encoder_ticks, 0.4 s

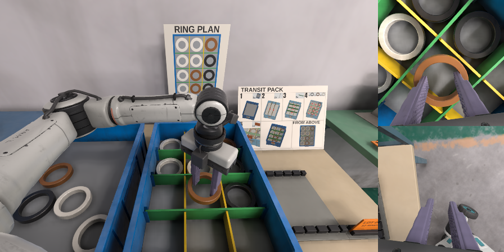R joints 110 84 -96 111 -83 102 -79, 370 -430 954, 0 0 -100, -96 -29 0, 28. L joints 81 37 -79 108 84 -97 60, 429 138 871, 1 1 -100, -17 -99 -1, 48. Torso joints 306. Base. Camera 148 41 1291, 72 38 -58, 47 -89 0
3303,3002,953,3308,1102,3210,1146,28,2970,2466,1144,3278,3006,941,2736,48,306,0,0,2048

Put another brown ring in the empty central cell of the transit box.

3303,3003,953,3309,1102,3210,1146,28,2915,2468,1116,3269,2950,990,2725,51,306,0,0,2048
